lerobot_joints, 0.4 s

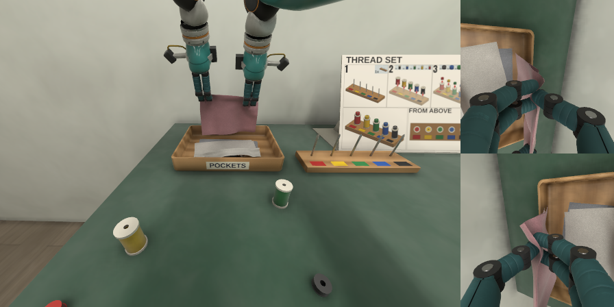R joints 93 20 -71 45 68 -67 -136, 693 -26 144, 44 4 -89, -89 -4 -45, 0, tips 0 -5 146, 12 3 147, -12 4 148. L joints 100 34 -91 58 -96 61 52, 687 104 159, 44 1 -90, 90 5 44, 0, tips 0 3 141, 12 -7 145, -12 -6 144. Torso joints 482. Base. Head 3 32. Camera 198 5 258, 85 5 -53, 5 -100 0
{"right_j1.pos": 92.9, "right_j2.pos": 20.0, "right_j3.pos": -71.2, "right_j4.pos": 45.1, "right_j5.pos": 68.0, "right_j6.pos": -67.3, "right_j7.pos": -135.6, "right_grip.pos": 0, "right_thumb_x.pos": 0.0, "right_thumb_y.pos": -5.2, "right_thumb_z.pos": 145.9, "right_index_x.pos": 11.5, "right_index_y.pos": 2.7, "right_index_z.pos": 147.0, "right_middle_x.pos": -11.5, "right_middle_y.pos": 4.0, "right_middle_z.pos": 147.7, "left_j1.pos": 99.7, "left_j2.pos": 33.8, "left_j3.pos": -90.6, "left_j4.pos": 57.9, "left_j5.pos": -96.1, "left_j6.pos": 61.2, "left_j7.pos": 52.3, "left_grip.pos": 0, "left_thumb_x.pos": 0.0, "left_thumb_y.pos": 2.7, "left_thumb_z.pos": 141.1, "left_index_x.pos": 11.5, "left_index_y.pos": -6.5, "left_index_z.pos": 144.7, "left_middle_x.pos": -11.5, "left_middle_y.pos": -6.1, "left_middle_z.pos": 144.4, "t1.pos": 481.7, "forward.pos": 0.0, "left.pos": 0.0, "turn_left.pos": 0.0, "pan.pos": 3.1, "tilt.pos": 32.1}

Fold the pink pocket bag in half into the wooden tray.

{"right_j1.pos": 92.0, "right_j2.pos": 21.5, "right_j3.pos": -74.4, "right_j4.pos": 49.3, "right_j5.pos": 68.5, "right_j6.pos": -65.7, "right_j7.pos": -132.1, "right_grip.pos": 0, "right_thumb_x.pos": 0.0, "right_thumb_y.pos": 21.5, "right_thumb_z.pos": 129.5, "right_index_x.pos": 11.5, "right_index_y.pos": -18.1, "right_index_z.pos": 135.6, "right_middle_x.pos": -11.5, "right_middle_y.pos": -17.6, "right_middle_z.pos": 135.6, "left_j1.pos": 98.6, "left_j2.pos": 35.0, "left_j3.pos": -91.8, "left_j4.pos": 62.4, "left_j5.pos": -98.3, "left_j6.pos": 59.8, "left_j7.pos": 56.3, "left_grip.pos": 0, "left_thumb_x.pos": 0.0, "left_thumb_y.pos": -11.6, "left_thumb_z.pos": 132.9, "left_index_x.pos": 11.5, "left_index_y.pos": 8.3, "left_index_z.pos": 137.5, "left_middle_x.pos": -11.5, "left_middle_y.pos": 6.7, "left_middle_z.pos": 138.1, "t1.pos": 481.8, "forward.pos": 0.0, "left.pos": -0.2, "turn_left.pos": 0.0, "pan.pos": 3.1, "tilt.pos": 32.1}
